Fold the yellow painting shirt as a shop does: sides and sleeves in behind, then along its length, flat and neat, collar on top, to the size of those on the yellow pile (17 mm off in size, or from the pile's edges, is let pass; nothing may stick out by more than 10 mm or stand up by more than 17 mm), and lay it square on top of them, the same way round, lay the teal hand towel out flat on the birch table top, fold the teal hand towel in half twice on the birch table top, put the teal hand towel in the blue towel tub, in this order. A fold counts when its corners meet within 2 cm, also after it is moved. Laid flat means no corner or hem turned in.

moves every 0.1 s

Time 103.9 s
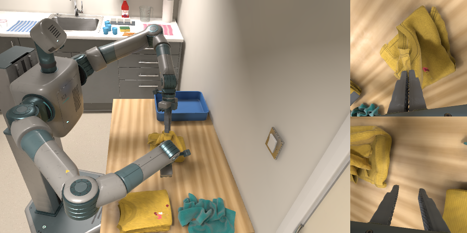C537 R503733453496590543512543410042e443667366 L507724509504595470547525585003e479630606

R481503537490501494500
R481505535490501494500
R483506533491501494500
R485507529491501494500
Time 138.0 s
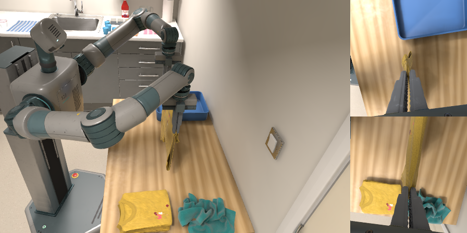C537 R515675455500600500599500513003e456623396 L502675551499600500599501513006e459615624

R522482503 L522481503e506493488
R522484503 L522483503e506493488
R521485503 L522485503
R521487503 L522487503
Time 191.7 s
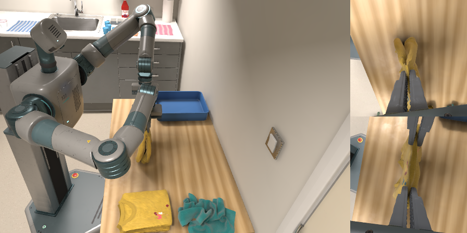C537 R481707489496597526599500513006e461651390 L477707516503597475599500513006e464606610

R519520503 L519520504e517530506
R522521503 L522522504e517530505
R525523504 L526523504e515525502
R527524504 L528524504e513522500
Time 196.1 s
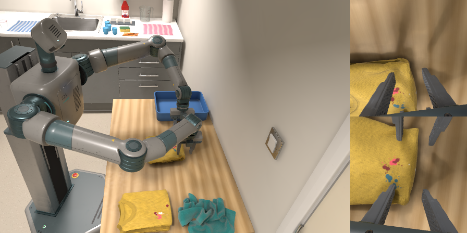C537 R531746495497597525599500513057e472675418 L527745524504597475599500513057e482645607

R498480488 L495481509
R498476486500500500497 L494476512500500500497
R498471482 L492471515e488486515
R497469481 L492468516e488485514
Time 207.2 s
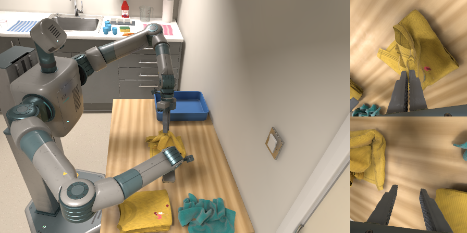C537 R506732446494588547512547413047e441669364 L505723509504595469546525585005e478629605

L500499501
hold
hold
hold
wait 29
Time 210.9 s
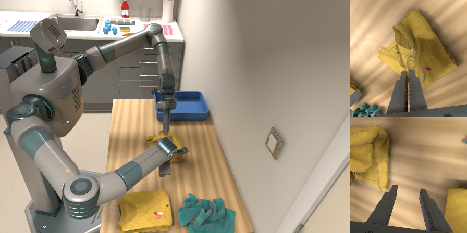C537 R502733455498592540513539409047e443667366 L505723509504595469546525585005e478629605

R482505535491501494500
R484507532491501494500
R486507529491501494500
R487507527491501494500
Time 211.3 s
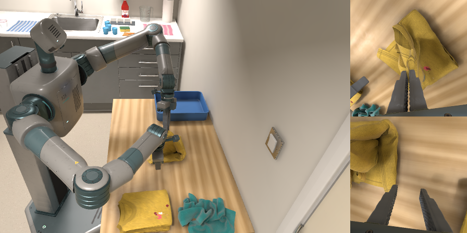C537 R497736466505596529514528405047e450664372 L505723509504595469546525585005e478629605

R489507524490501494500
R491508521491501494500
R493508519492501495500
R493510517493501496500
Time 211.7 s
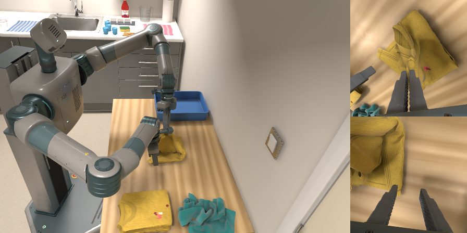C537 R494739473512598518514516402047e456662381 L505723509504595469546525585005e478629605

R494511516493501497500
R494512515494501497500
R495514513494500497500
R495515511494500498500
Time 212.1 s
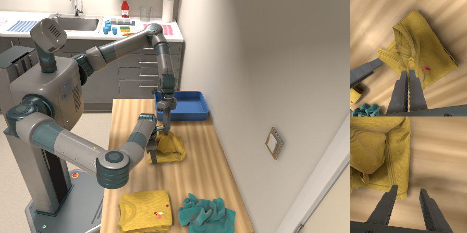C537 R493744478515598510514508401047e462662389 L505723509504595469546525585005e478629605

R497515508494500498500e511503521
R498515505494501498500e510503521
R498514503495501498500
R499515501
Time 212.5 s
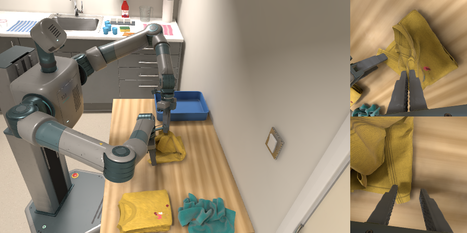C537 R492749480517599503513501401047e465663396 L505724509504595469546525585005e479629605

R499515500498500499500
R499514499
R499510499
hold
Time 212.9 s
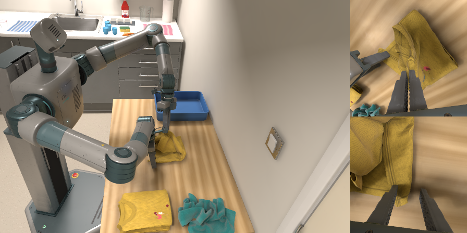C537 R492754480517598502513500401047e466666398 L505723509504595469546525585005e478629605

hold
hold
R499501500499500500493
R499501501499500500488
R499501502
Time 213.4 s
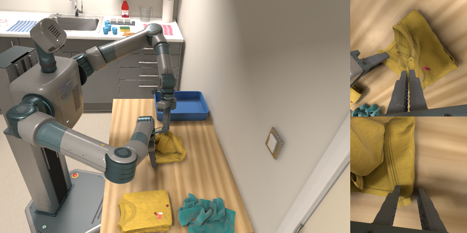C537 R492754481517598502513500401035e466666398 L505723509504595469546525585005e479629605

R499501502500500500495
R498501503
R498501502500500500495
R498501503
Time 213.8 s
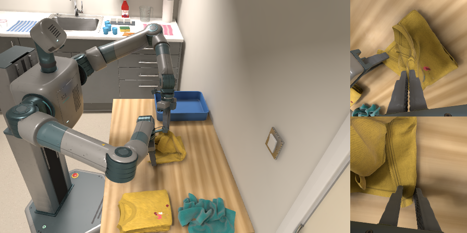C537 R492754482517598502513500401025e467667399 L505723509504595469546525585005e479629605

R498501502500500500494
R498501503
R498501502500500500496
R498501503
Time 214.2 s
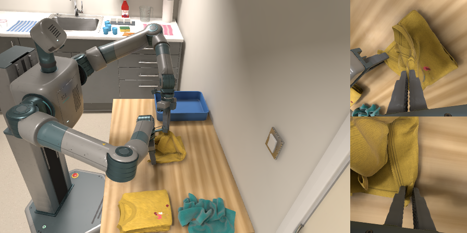C537 R492754483517598502513500401014e467667400 L505723509504595469546525585005e479629605

R499501502499500500494
R499501503
R499501503500500500495
R498501503
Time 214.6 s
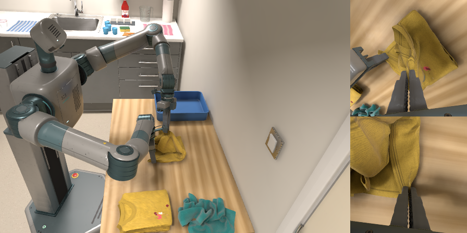C537 R492754484517599502513499401004e467667401 L505723509504595469546525585005e479629605

R498501502
hold
hold
hold
R499492498499496500500 L500497502501502500500
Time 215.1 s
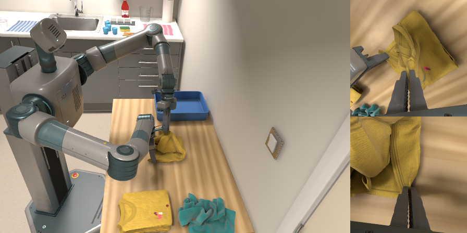C537 R492754484517598502513500401004e468667401 L505723509504595469547525585005e479629605

R501482496499492500500 L502494505502504499500
R503473494498489499500 L503491507503506499500
R504470493498489500500e497476493 L503490508503506499500
R505470493498489500500 L503489509503506499500
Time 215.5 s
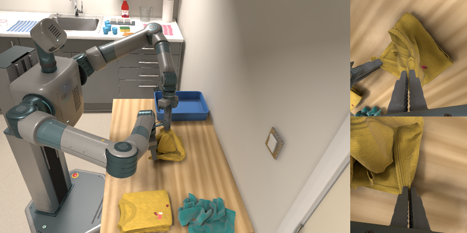C537 R493745482517598502525498403004e467661400 L507721512503596472552522582005e478628606

R506471493498489500500 L504489509502505498500
R507471493498489500500 L504489509502505498500
R507471492498488499500 L504488509503506498500
R508471492498488499500 L504488510503506499500
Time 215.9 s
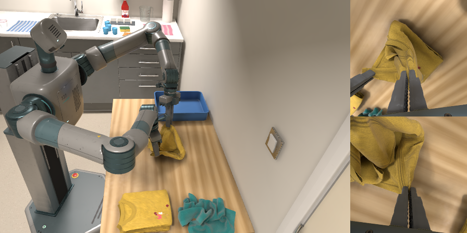C537 R496736480517598502538495408004e465654397 L509717515503597475558519579005e477627608

R508472492498488499500 L504487510503506499500
R509473492497487499500 L505487512503507498500
R510473492497486499500 L506487513504508497500
R512472493497485498500 L506486514504509496500
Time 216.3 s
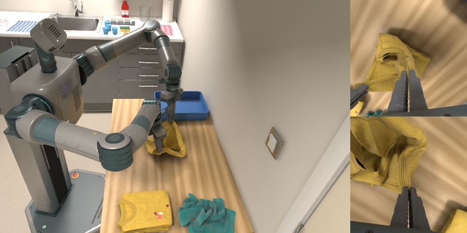C537 R499726477518598502552492415004e464648395 L511713519503597478565515575005e475626609

R513473492497485498500e495483496 L506485514504509496500
R515473492497484498500 L506484515504509496500
R516473492497484498500 L506484516505509496500
R518473492497484498500 L506484517505509496500
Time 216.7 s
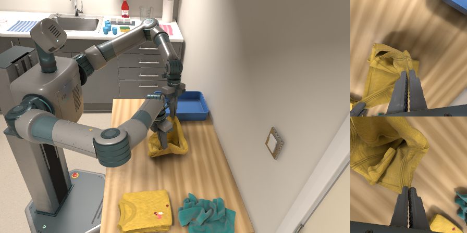C537 R505717474520598502567488427004e462642394 L514708525506598482573508568005e473624611

R519474492497484498500 L507483517505509496500e494492504
R520474493497484498500 L507482517504510496500e493492505
R520474493497484497500 L507482517504510496500
R520474493496484497500 L507482517504509496500
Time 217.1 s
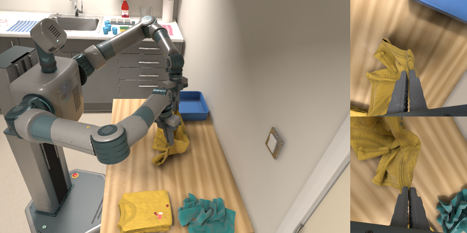C537 R512708472521598502580484442004e461638394 L516702531509599486581501559005e471621613

R521474493496484497500 L508481517505509496500
R521474493497484498500 L508481516505509496500
R522475493497484498500 L509482515505509496500
R521476492497485498500 L509482514504509495500
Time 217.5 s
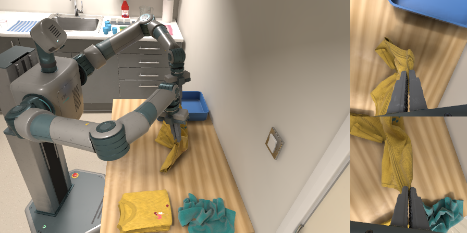C537 R520700469523597503589480459004e460635394 L520696536512599490586494550005e468619615

R520476493497485497500 L509481513504509495500
R520475493497486496500 L510481513505509495500
R521475493497488496500 L510480512505508495500
R522475492497490495500 L511479511506507495500
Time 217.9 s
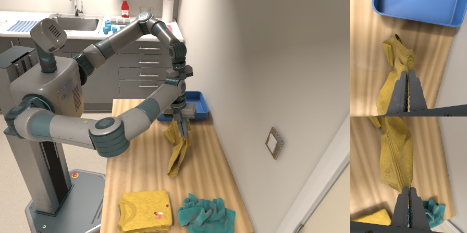C537 R527692467526597503594476474004e460633395 L524690541517598493591487540005e466617617

R523475492497490495500 L512478511506507494500
R523475492497490495500 L513478511506507494500
R523475492497490495500 L513477511505507494500e497491497
R523475493497490495500 L513477511505506495500e497490496
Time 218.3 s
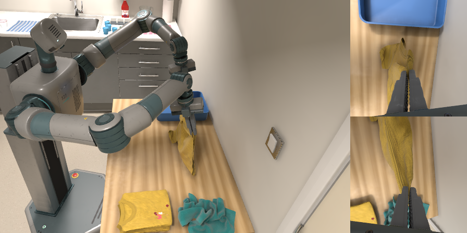C537 R536683464531595503594470487004e460630397 L529682545524597498592478532005e465615616

R523475493497490495500 L514477511505506495500
R523476493498491495500 L514478510506506494500
R523477493498491495500 L514478509506507494500
R523479495497490495500 L515479508506507494500
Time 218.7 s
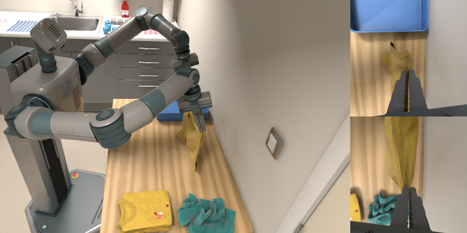C537 R544675462535594504594465498004e460628400 L534675548530595502593471523005e463611616

R522480496497490494500 L515480508505507494500
R522481498497490494500 L515482508505507494500
R521482498498491494500 L516483508505506494500
R521484499499494495500 L516484506504504494500
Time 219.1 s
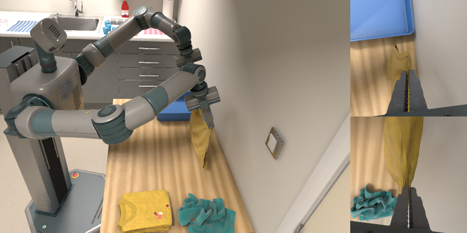C537 R552669461540591505591459510004e461627403 L540669551536593504592463514005e463610615

R520485500500497494500 L517485505503502493500
R520486501500499494500 L517486505502501493500
R519486501500500493500 L517487506502500493500
R519487501500500494500 L517488505502500493500
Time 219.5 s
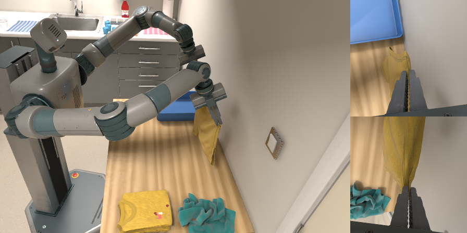C537 R560665461546589506588453512004e462626406 L547665553544590506589456512005e463609614

R518488501501500494500 L518488505501500492500e501498496
R519489501501500494500 L519489504501500492500
R519490501501500493500 L519489504501500492500
R518491501501500493500 L519490504502500493500
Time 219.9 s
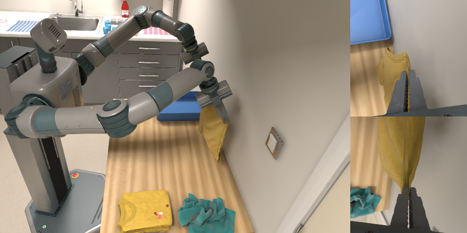C537 R567661462552585507584448511004e463626409 L554661554551586507585448512005e463609614

R516492501501500494500 L518492504502500493500
R511494500 L512494502
R505496500500500497500
R500498499
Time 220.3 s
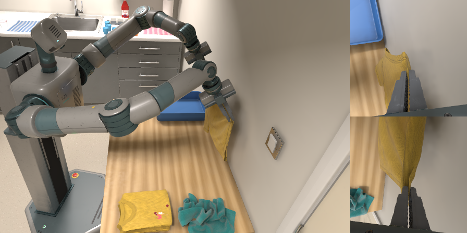C537 R571660462556583507582444511004e464626411 L558660555555583508582444511004e463609613

hold
hold
hold
hold
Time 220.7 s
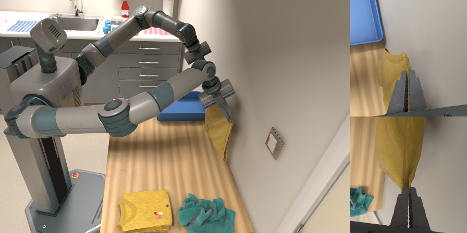C537 R570660462556582507582443511004e464626411 L558660555555583508582444511004e463609613

L499499500
R498499497500500500500
hold
hold
